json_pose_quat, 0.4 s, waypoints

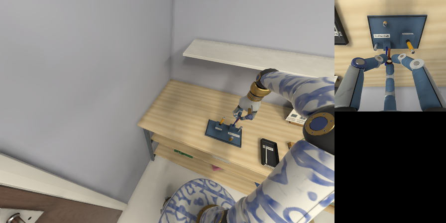R 560 -2 186, 10 0 -100, 50 87 4, 10, tips 0 -14 146, 10 6 147, -12 6 146. Base. Camera 11 183 695, 61 28 -74, 41 -91 0
{"arm": {"position": [0.560, -0.002, 0.186], "rotation": [0.047, 0.259, 0.965, 0.010], "gripper": 0.010, "thumb": [0.000, -0.014, 0.146], "index": [0.010, 0.006, 0.147], "middle": [-0.012, 0.006, 0.146]}, "base": [0.000, 0.000, 0.000]}

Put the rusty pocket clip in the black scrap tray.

{"arm": {"position": [0.535, -0.143, 0.150], "rotation": [0.159, 0.264, 0.951, 0.041], "gripper": 0.000, "thumb": [0.000, -0.011, 0.145], "index": [0.005, 0.003, 0.144], "middle": [-0.008, 0.004, 0.144]}}
